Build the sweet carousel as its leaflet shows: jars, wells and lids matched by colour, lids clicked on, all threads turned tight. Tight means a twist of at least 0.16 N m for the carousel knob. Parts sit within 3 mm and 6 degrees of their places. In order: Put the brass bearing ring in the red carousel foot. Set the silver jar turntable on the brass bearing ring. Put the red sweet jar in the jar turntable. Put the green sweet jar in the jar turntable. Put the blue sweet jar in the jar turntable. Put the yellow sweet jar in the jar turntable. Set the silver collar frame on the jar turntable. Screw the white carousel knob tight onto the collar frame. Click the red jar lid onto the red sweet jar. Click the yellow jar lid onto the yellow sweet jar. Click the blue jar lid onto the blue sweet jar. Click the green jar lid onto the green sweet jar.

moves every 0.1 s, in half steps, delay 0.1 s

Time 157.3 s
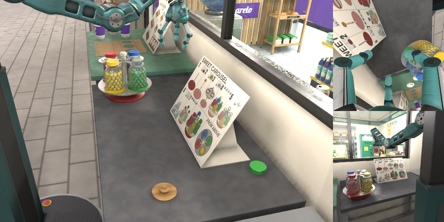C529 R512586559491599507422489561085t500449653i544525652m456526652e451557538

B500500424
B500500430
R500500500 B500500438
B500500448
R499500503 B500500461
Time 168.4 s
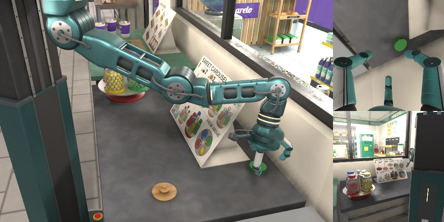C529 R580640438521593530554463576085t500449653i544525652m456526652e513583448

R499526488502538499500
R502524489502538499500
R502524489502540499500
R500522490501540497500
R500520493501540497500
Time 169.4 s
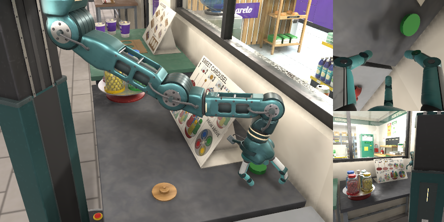C529 R581651433539592510589460522085t500449653i544525652m456526652e511587446

R502506499500538500500
R500506500500538500500
R499506503500540500500
R498504504500540500500
R497504502500540500500
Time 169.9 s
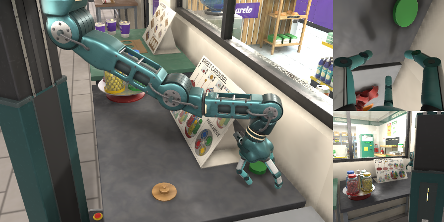C529 R582653432540592495591460489085t500449653i544525652m456526652e510588447

R498504504501538502500
R496504505501538502500
R496502505501540502500
R495504506501540502500
R495500506501538502500
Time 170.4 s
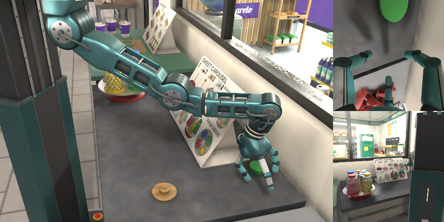C529 R580654433534592482582461458085t500449653i544525652m456526652e510589449

R493502507502538503500
R491502508502540503500
R491500508504540502500
R490500510504540502500
R491500511504538502500
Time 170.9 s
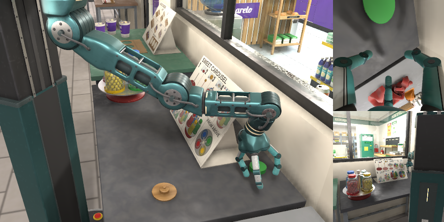C529 R578654435524593474563464431085t500449653i544525652m456526652e511589450

R489500512504538502500
R489500512504538502500
R489500512504540502500
R491500511507540503500
R492500510507538503500
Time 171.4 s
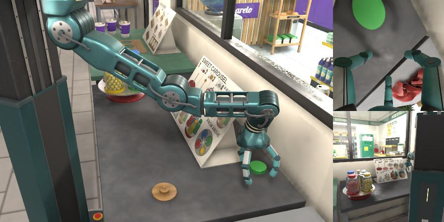C529 R575654438512595470536468412085t500449653i544525652m456526652e509591451

R492498510506538501500
R494498512506538501500
R495498513507538500500
R496500512509538499500
R496500512509538499500
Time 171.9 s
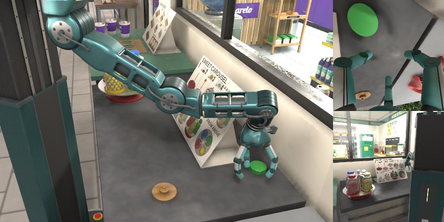C529 R573654441501597474504474404085t500449653i544525652m456526652e508593451

R499498513509538499500
R502498513509538499500
R502498513511538498500
R505498514512538496500
R509498516511538495500
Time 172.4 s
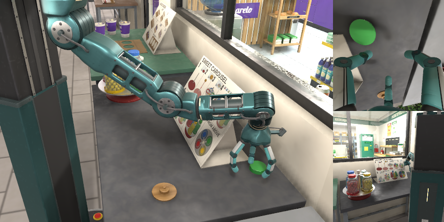C529 R573653445495598483470482406085t500449653i544525652m456526652e506596450

R511500519509538496500
R514502524508538494500
R519504528508538494500
R524504532507538493500
R527508535507538493500
